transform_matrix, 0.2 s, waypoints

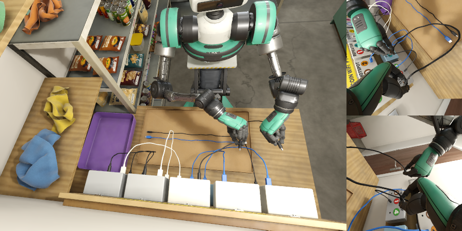R 554 105 303, 71 21 -67, 8 93 37, 0, tips 15 36 124, 16 57 126, 6 45 63, -10 43 56, -22 42 51. L 553 237 325, 57 48 -67, -31 88 37, 0, tips 15 -37 124, 16 -58 126, 6 -45 63, -10 -43 57, -22 -41 51. Base. Camera 770 -41 1034, -40 -16 -90, -9 99 -14
right matrix: -0.695 0.078 0.715 0.554 0.317 0.926 0.207 0.105 -0.646 0.370 -0.668 0.303; gripper: 0.000; thumb: 0.015 0.036 0.124; index: 0.016 0.057 0.126; middle: 0.006 0.045 0.063; ring: -0.010 0.043 0.056; little: -0.022 0.042 0.051
left matrix: -0.761 -0.312 0.569 0.553 0.002 0.876 0.483 0.237 -0.649 0.369 -0.666 0.325; gripper: 0.000; thumb: 0.015 -0.037 0.124; index: 0.016 -0.058 0.126; middle: 0.006 -0.045 0.063; ring: -0.010 -0.043 0.057; little: -0.022 -0.041 0.051
base: 0.000 0.000 0.000

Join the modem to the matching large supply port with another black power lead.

right matrix: -0.705 0.017 0.709 0.592 0.295 0.916 0.272 0.121 -0.645 0.401 -0.651 0.283; thumb: 0.016 0.051 0.119; index: 0.019 0.040 0.119; middle: 0.006 0.045 0.064; ring: -0.011 0.043 0.056; little: -0.021 0.042 0.051
left matrix: -0.765 -0.154 0.625 0.586 0.135 0.911 0.390 0.238 -0.629 0.383 -0.676 0.344; thumb: 0.017 -0.053 0.118; index: 0.018 -0.042 0.120; ring: -0.010 -0.043 0.056; little: -0.021 -0.042 0.050
